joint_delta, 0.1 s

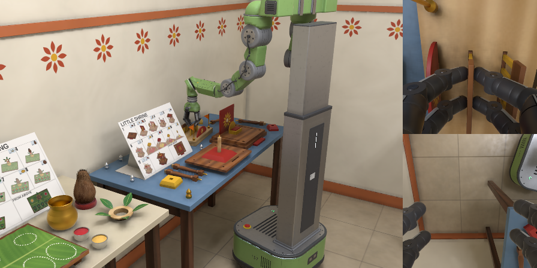R joints 75 -28 85 54 123 144 -57, 181 -563 265, 0 0 -100, -26 97 0, 93, tips 18 -55 147, 18 55 147, -18 54 147, -18 -54 147. L joints 0 6 31 53 35 -109 -122, 535 197 87, 1 1 -100, 92 39 1, 2, tips 19 9 146, 18 -9 147, -18 -9 147, -18 9 146. Torso joints 787. Base. Camera -1184 1826 895, 67 -66 -34, -70 -71 0

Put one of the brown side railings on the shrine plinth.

R500500500500500500500501t500500500i500500500m500501500r500500500 L500499501501501499501498t500475485i500533477m500536476r500463476
